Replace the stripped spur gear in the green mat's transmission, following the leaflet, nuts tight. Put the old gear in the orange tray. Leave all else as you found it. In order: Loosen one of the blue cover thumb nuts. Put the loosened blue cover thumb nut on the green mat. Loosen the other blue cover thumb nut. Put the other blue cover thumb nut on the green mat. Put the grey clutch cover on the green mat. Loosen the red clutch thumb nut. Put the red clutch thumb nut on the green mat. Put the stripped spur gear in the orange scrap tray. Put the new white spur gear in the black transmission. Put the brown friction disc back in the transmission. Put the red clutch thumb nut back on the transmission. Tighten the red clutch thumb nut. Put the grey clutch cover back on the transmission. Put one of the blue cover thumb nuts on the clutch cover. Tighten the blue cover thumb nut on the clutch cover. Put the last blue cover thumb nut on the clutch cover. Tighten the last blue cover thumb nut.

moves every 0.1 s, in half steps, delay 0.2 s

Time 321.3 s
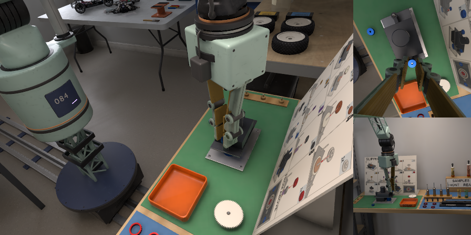C540 R513595341500600500557500418019e443427387

R500500500500416500500
R500500500500416500500
R500500500500416500500
R500500500500416500500
R500500500499416498500
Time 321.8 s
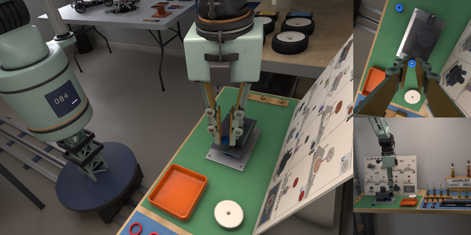C540 R513595341500600500598500481019e443427387

R500500500499416498500
R500500500500418500500
R500500500500418500500
R500500500500416500500
R500500500498414501500
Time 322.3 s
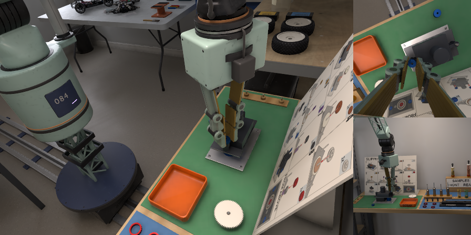C540 R513595341500600500584500554019e443427387

R500500500498416501500
R500500500500416500500
R500500500500416500500
R500500500500416500500
R500500500500416500500
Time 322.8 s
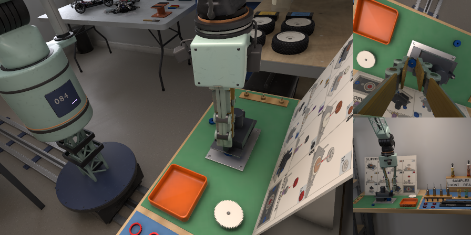C540 R513595341500600500523500597019e443427387

R500500500500416500500
R500500500500416500500
R500500500500416500500
R500500500498416501500
R500500500498416501500
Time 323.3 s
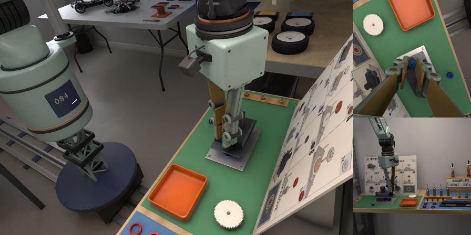C540 R513595341500600500457500590019e443427387

R500500500500416500500
R500500500500416500500
R500500500500416500500
R500500500500416500500
R500500500500416500500
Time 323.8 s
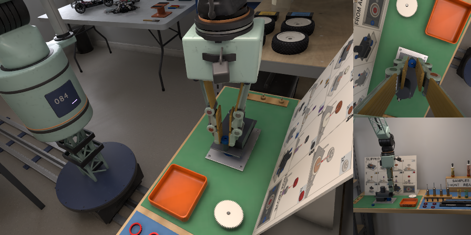C540 R513595341500600500404500528019e443427387

R500500500500418500500
R500500500500416500500
R500500500500422500510
R500500500500446500509
R500500500500476500500
